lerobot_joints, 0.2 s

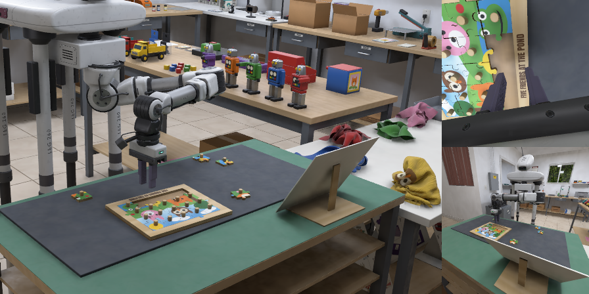R joints -41 100 86 126 80 87 8, 597 -150 71, 1 0 -100, -100 6 -1, 30. Torso joints 620. Base. Camera 1732 -1289 750, -57 75 -33, 78 62 5
{"j1.pos": -41.1, "j2.pos": 99.9, "j3.pos": 85.9, "j4.pos": 126.1, "j5.pos": 79.9, "j6.pos": 87.4, "j7.pos": 8.0, "grip.pos": 28, "t1.pos": 619.6, "forward.pos": 0.0, "left.pos": 0.0, "turn_left.pos": 0.0}

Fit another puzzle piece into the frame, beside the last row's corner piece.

{"j1.pos": -53.0, "j2.pos": 99.3, "j3.pos": 84.3, "j4.pos": 131.1, "j5.pos": 79.1, "j6.pos": 88.2, "j7.pos": 15.2, "grip.pos": 28, "t1.pos": 619.6, "forward.pos": 0.0, "left.pos": 0.0, "turn_left.pos": 0.0}
